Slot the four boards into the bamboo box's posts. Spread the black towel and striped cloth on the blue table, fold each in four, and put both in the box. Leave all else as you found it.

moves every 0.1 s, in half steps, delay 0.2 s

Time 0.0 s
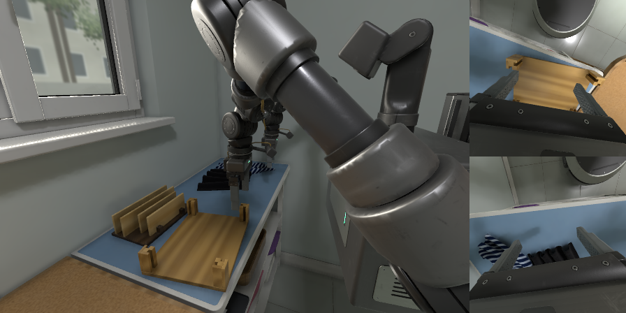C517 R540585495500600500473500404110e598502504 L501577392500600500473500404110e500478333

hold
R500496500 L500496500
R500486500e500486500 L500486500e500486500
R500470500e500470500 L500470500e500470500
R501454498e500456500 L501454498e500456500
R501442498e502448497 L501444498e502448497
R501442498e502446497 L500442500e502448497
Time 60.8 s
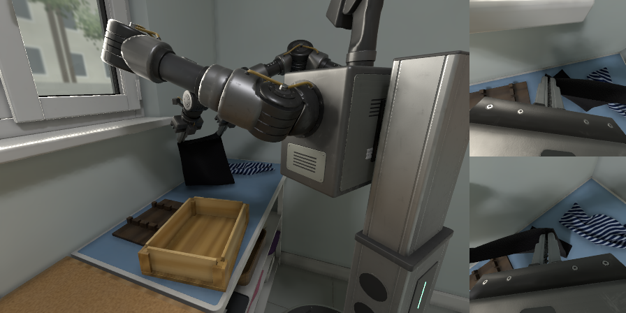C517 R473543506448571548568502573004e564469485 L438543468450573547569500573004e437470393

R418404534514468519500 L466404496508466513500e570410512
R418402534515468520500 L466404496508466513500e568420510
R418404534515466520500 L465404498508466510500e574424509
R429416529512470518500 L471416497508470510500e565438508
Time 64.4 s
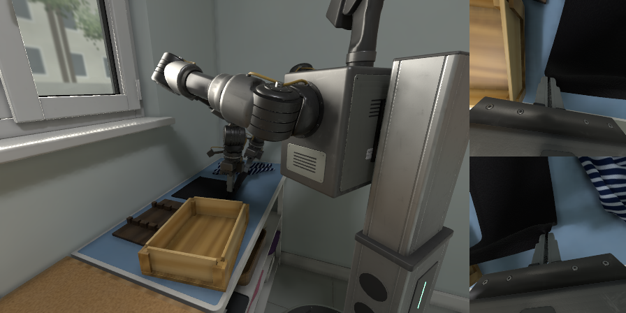C517 R513597489473596511538500593004e573491506 L495598439496600502538500593004e450492430

R570560473494500484500 L568558469e538566548
R565548477495500487500e514548519 L561548472499500497500
R555540480497502491500 L553538476501500503500
R549534482497502491500 L546532479
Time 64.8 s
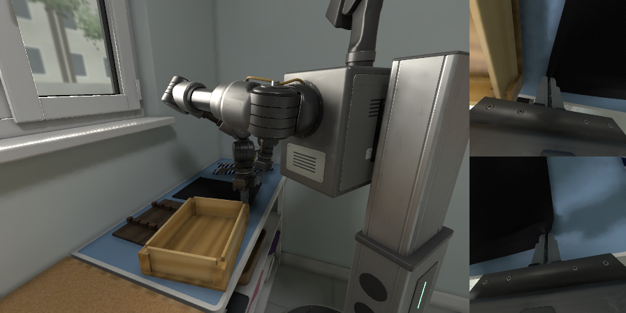C517 R526609484483598507537500593004e574500508 L508609434502600500538499593004e456506439

R532522488 L532522486501500503500
R519510494 L517512490
R507504497
hold
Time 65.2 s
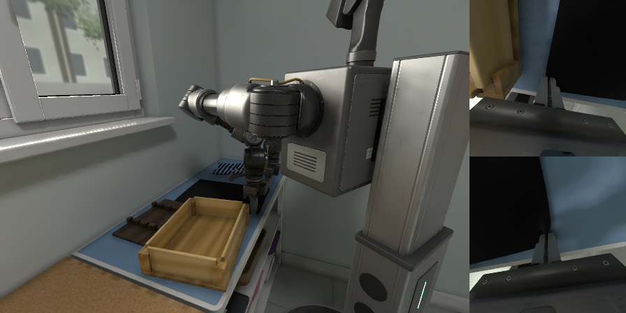C517 R533613481487599505538500592004e575504510 L514614432499600501538499593004e465511446

L503504495
R502500501500500500514 L503504495498502499514
hold
hold
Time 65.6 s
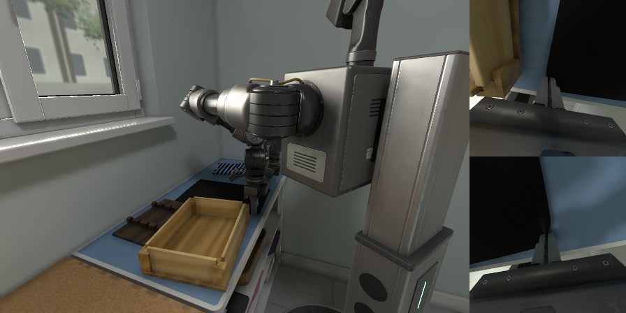C517 R533613481487599505538500592016e576504510 L514614431500600501538499592012e465511446

hold
hold
R503496507 L505502496496500495500
R508484520 L510500492494500488500
R514458536500502500500 L514500490492500483500
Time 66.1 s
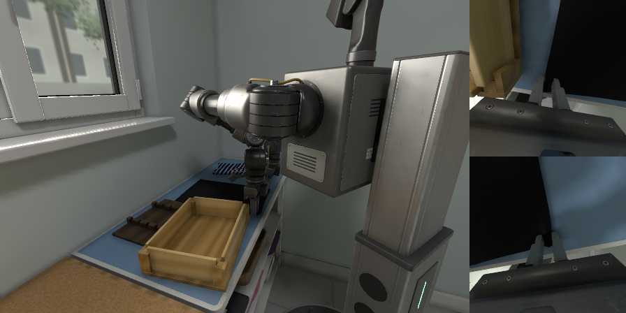C517 R533613481487599505538500592018e576504510 L515614431500600500538500592018e465512446

R518428549500508500500 L515500489492500480500
R524428570502524501500 L513490492491500477500
R531454596505544503500e562458526 L509476497490500476500
R539484617507560505500 L494456520495500487500
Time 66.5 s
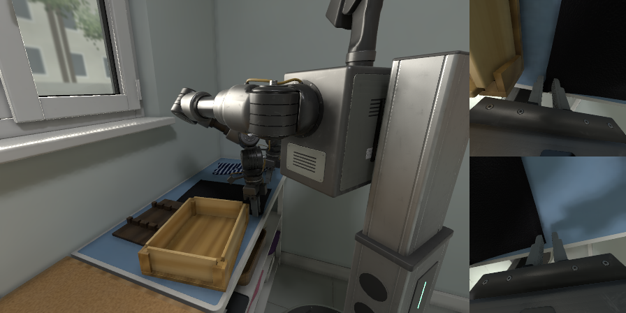C517 R537601493487599507547500588018e584495514 L517613429514599494538500592018e456513439

R537496625507566505500e567516534 L474438548502500504500
R541502628507568505500e565530533 L457440577510506517500
R544504627507570505500 L450456597517516521500
R543504624507570505500 L443480607521526522500
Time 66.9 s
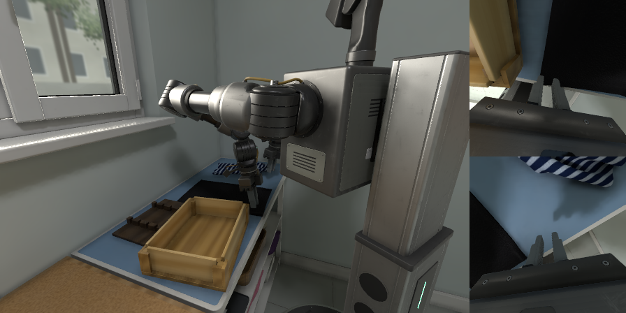C517 R543600514489598516577499564018e597496520 L513603437513599495539499592018e452502435

R540502622507568505500 L440496612524532521500e513476509
R532502605508558503500 L440506612525536520500e512490508
R527502584508546503500 L441506614527536521500e510496507
R516502550503528502500 L443506614527536521500e502506504
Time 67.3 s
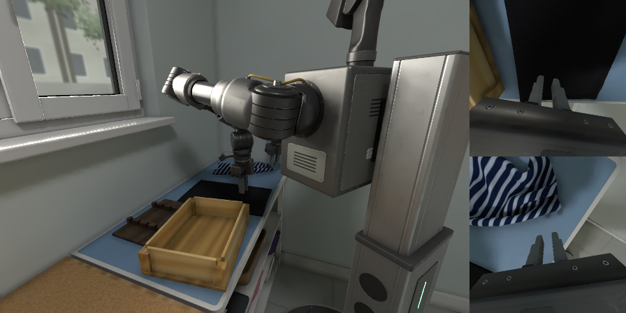C517 R552601538495597524598499521018e605499523 L500601460499599510559492580018e455496436

R507500522502512501500 L443504614526536518500e499510502
L442506613526538518500e496512499
R498500499 L441506614526538518500
L443506614528538519500e486534493
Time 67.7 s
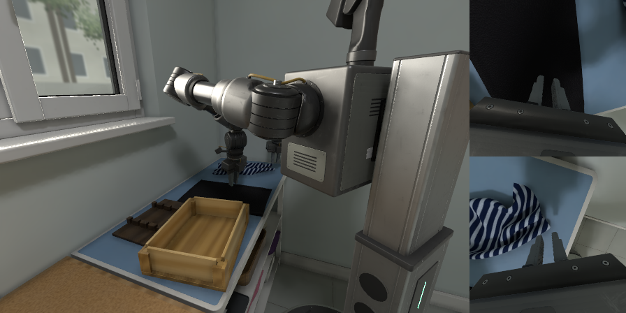C517 R553601543497597525599500513018e606500524 L491602479492596525576489565018e455497437

L445504615528536519500e482542490
L444504612527536521500e486542493
L443502614525536520500e492536497
L446504613526538518500e489546495
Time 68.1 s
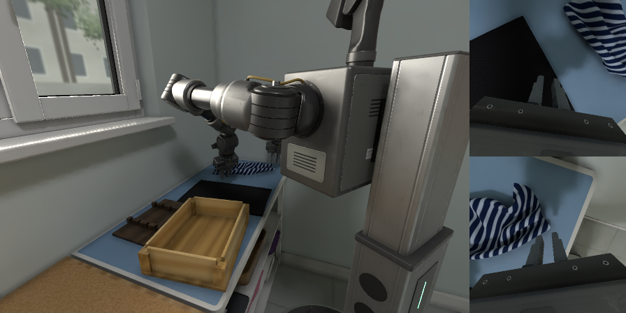C517 R553601543497597526599500513018e606500524 L480603501489589543590491543018e453504436

L448504610526536518500e491552496
L454504595525532517500e496542499
L463502574520524514500
L481500545512516508500
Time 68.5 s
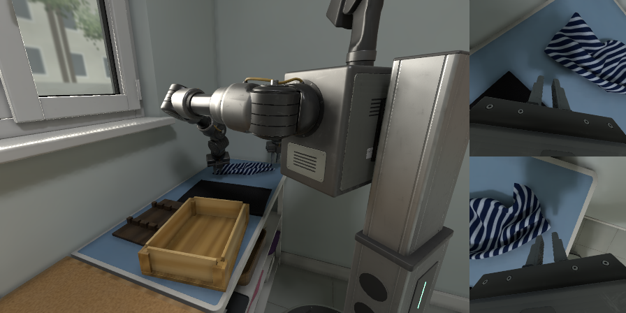C517 R553602543497597526599500513018e606500524 L470604522490580559598498520018e452512436

hold
L501500503503502499500
hold
hold
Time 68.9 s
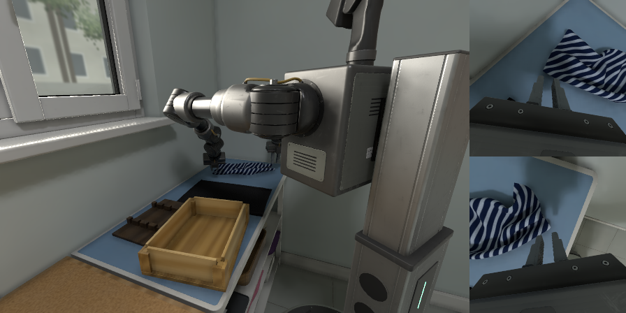C517 R553601543497597525599500513018e606500524 L468604527492577563599500512018e453513436

R499512509500502500512 L496508519500500500512
R499528519500504500500e501532503 L492518540500502500500
R499546526500504500500e499554504 L491528559500504500500
R498554528500504500500 L489536563500504500500e541558528
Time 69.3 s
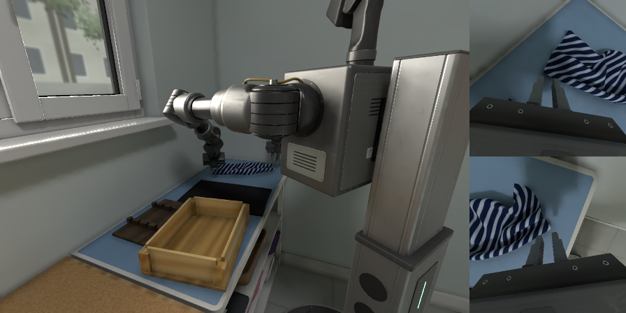C517 R553603544497597526599500512018e605502524 L467605531492577564599500512018e455516438

R497550522 L491538545e534558521
R498540513 L495536521
R499522504 L498522503
hold
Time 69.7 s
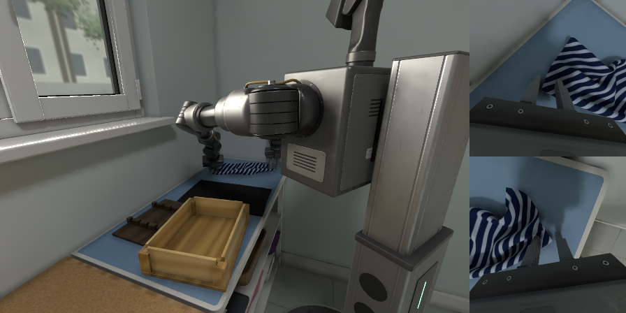C517 R553614549498597525599500510030e604511524 L465613540494577564599500510030e461525442

hold
hold
hold
hold
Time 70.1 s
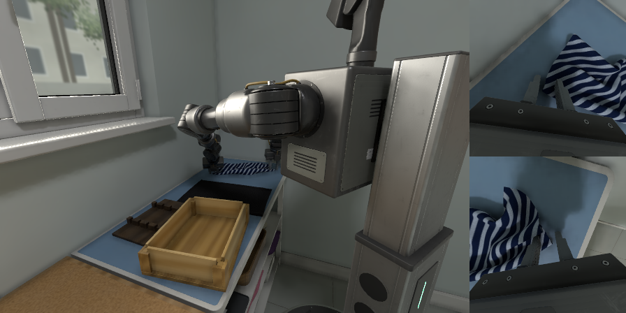C517 R553614549497597526599500510030e604512524 L465613539493577564599500511030e462526442

R496504499500500500470 L504502501500502500470
R490502500 L511502502
R486502500 L513502502
R488504499 L512502504
L506502502
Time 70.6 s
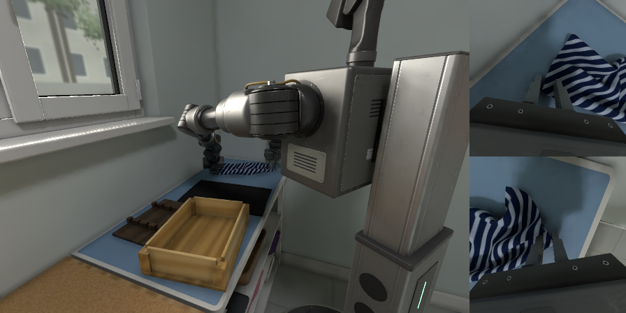C517 R551614549497597526599500510007e603512524 L467613540494576564600500510012e462526443

R495500497 L502500501
R497482491500504500500 L501482503502500501500
R497460483503508499500 L498458506504500501500
R498428472504514501500 L496426509509500501500
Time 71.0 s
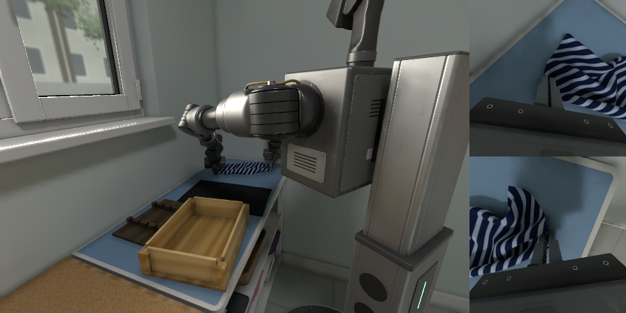C517 R550612548497597526600500509002e602512523 L468611540494576565600500510003e462526443

R498408457506518499500 L497408505512500501500
R495398443504520501500 L496400499512502501500
R493402432503522499500e480426484 L493404493512504501500
R488414422501522498500e465418473 L491412484510506500500
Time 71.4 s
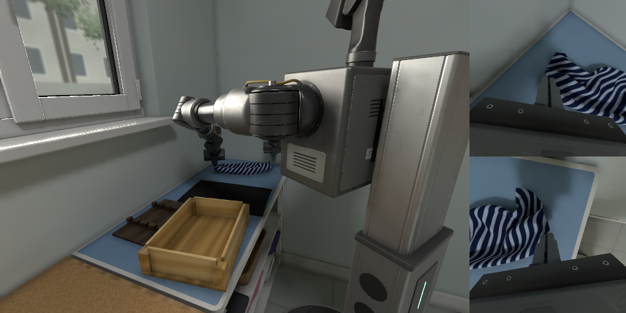C517 R549597541500596529600501499002e602502523 L467596541493572569600500509003e457516440

R484422414499522497500e451410462 L493422475507508500500
R482432403498522499500e447412454 L491432467506508499500
R481436397496522499500e444414447 L493438461504508501500
R482442395496522499500e449426448 L492442458504508501500
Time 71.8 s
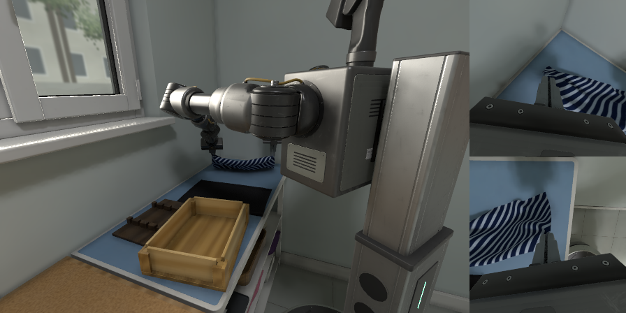C517 R547582525504595530599501485002e595486517 L465581537496568573600500505003e449506432

R481442397496522499500e450428442 L492442458504508501500
R479444396496522499500e454432439 L491444460504510501500
R479444400496522499500e459442443 L492446463504510501500
R482454417496518499500e470460455 L493454468
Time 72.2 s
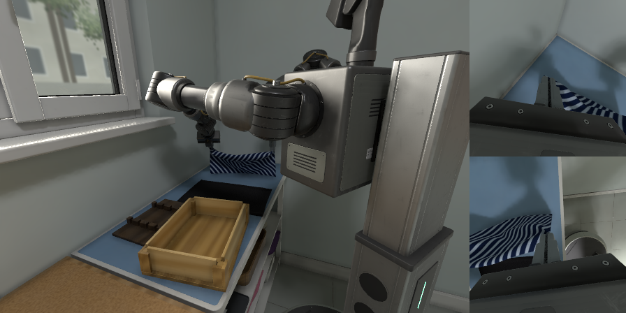C517 R543571506507596527596501471002e586472506 L464570529500566575600500500003e442499423

R489468439497514501500 L494466477503504499500
R495484468 L498482489
hold
L502500501
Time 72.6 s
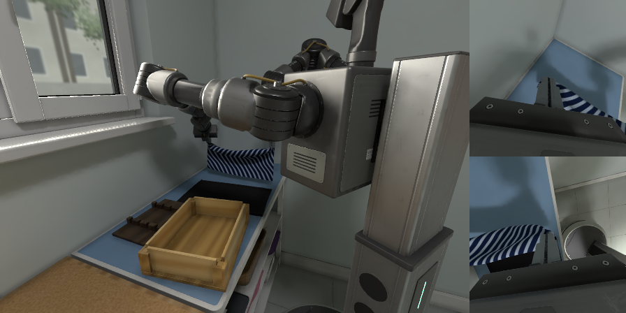C517 R540564493510597524593500462002e581466499 L463563524503564577600500496003e439495417

hold
hold
hold
R501520503 L502522501e503506507
